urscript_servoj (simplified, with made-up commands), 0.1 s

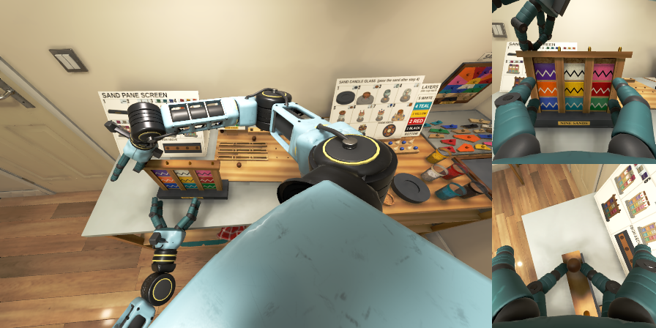R joints 67 37 -72 105 -129 70 -49, 564 -62 233, 53 26 -81, 44 -90 0, 112, tips 18 -87 119, 19 87 119, -19 16 130, -19 -16 130. L joints 20 37 -80 106 77 32 42, 398 -54 149, 65 -75 9, -75 -66 0, 110, tips 19 63 131, 19 -63 131, -19 -63 131, -19 63 131. Torso joints 770. Base. Head -49 55. Camera 99 -54 659, 38 -43 -82, -75 -66 0
right: servoj([1.1755, 0.6452, -1.2556, 1.8352, -2.2509, 1.2195, -0.8638])
right: rq_move(0)
right: set_thumb([0.018, -0.087, 0.119])
right: set_index([0.019, 0.087, 0.119])
right: set_middle([-0.019, 0.016, 0.130])
right: set_ring([-0.019, -0.016, 0.130])
left: servoj([0.3527, 0.6526, -1.3932, 1.8439, 1.3465, 0.5528, 0.7417])
left: rq_move(4)
left: set_thumb([0.019, 0.063, 0.131])
left: set_index([0.019, -0.063, 0.131])
left: set_middle([-0.019, -0.063, 0.131])
left: set_ring([-0.019, 0.063, 0.131])
set_torso([0.770])
set_base([0.000, 0.000, 0.0000])
set_head([-0.8469, 0.9660])

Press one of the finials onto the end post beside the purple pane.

right: servoj([1.1716, 0.6429, -1.2589, 1.8301, -2.2554, 1.2146, -0.8630])
right: rq_move(45)
right: set_thumb([0.018, -0.054, 0.131])
right: set_index([0.019, 0.054, 0.131])
right: set_middle([-0.019, 0.019, 0.131])
right: set_ring([-0.019, -0.020, 0.131])
left: servoj([0.3534, 0.6525, -1.3925, 1.8439, 1.3475, 0.5517, 0.7420])
left: rq_move(5)
set_base([0.000, 0.000, 0.0004])
